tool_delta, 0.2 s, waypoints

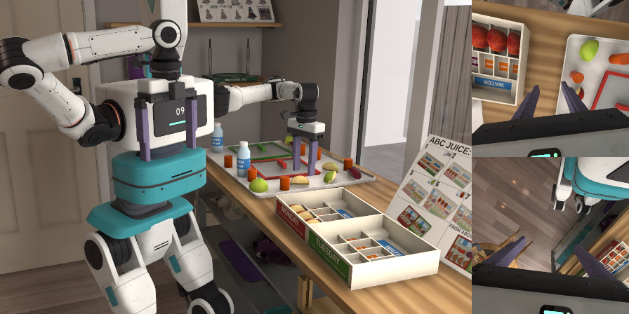R -154 296 1035, 0 100 0, 66 0 75, 128. L 228 491 1472, 0 100 -1, -61 1 80, 58. Base. Camera 1394, 0 29 96, 100 0 0

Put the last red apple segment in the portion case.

R500500500500500500500 L472533503499500465500 B500500500
